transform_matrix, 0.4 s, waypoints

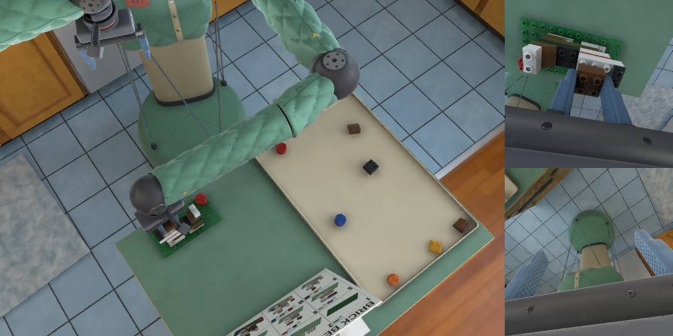R 490 -83 449, 0 0 -100, 0 -100 0, 110. L 779 -80 130, 0 1 -100, 39 -92 -1, 31. Camera 1204 78 1335, -40 7 -91, 22 97 -3
right matrix: 1.000 -0.001 0.004 0.490 -0.001 -1.000 0.001 -0.083 0.004 -0.001 -1.000 0.449; gripper: 0.110
left matrix: 0.921 0.389 0.000 0.779 0.389 -0.921 0.006 -0.080 0.003 -0.006 -1.000 0.130; gripper: 0.031

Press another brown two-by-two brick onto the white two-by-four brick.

right matrix: 1.000 -0.001 -0.002 0.490 -0.001 -1.000 -0.001 -0.083 -0.002 0.001 -1.000 0.449
left matrix: 0.921 0.389 0.001 0.778 0.389 -0.921 0.006 -0.080 0.004 -0.005 -1.000 0.127; gripper: 0.000
